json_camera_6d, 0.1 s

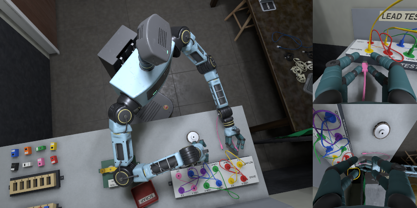R 236 242 965, 46 14 88, -18 -95 24, 29, tips 19 -23 131, 19 23 131, -19 23 131, -19 -24 131. L 478 259 1111, 32 95 -2, -94 32 -10, 23, tips 19 20 131, 19 -19 131, -19 -13 131, -19 14 131. Base. Camera 1209, 0 -25 -97
{"right": {"position": [0.236, 0.242, 0.965], "rotation": [-0.869, 0.273, 0.413, -0.184, -0.952, 0.243], "gripper": 0.029, "thumb": [0.019, -0.023, 0.131], "index": [0.019, 0.023, 0.131], "middle": [-0.019, 0.023, 0.131], "ring": [-0.019, -0.024, 0.131]}, "left": {"position": [0.478, 0.259, 1.111], "rotation": [0.086, -0.046, -0.995, -0.942, 0.321, -0.097], "gripper": 0.023, "thumb": [0.019, 0.020, 0.131], "index": [0.019, -0.019, 0.131], "middle": [-0.019, -0.013, 0.131], "ring": [-0.019, 0.014, 0.131]}, "base": [0.000, 0.000, 0.000]}

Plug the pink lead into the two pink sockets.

{"right": {"position": [0.236, 0.242, 0.965], "rotation": [-0.869, 0.273, 0.412, -0.183, -0.953, 0.243], "gripper": 0.030, "thumb": [0.019, -0.023, 0.131], "index": [0.019, 0.023, 0.131], "middle": [-0.019, 0.024, 0.131], "ring": [-0.019, -0.024, 0.131]}, "left": {"position": [0.474, 0.235, 1.041], "rotation": [0.102, -0.039, -0.994, -0.930, 0.351, -0.110], "gripper": 0.024, "thumb": [0.019, 0.020, 0.131], "index": [0.019, -0.020, 0.131], "middle": [-0.019, 0.003, 0.123], "ring": [-0.019, -0.003, 0.123]}, "base": [0.000, 0.000, 0.000]}
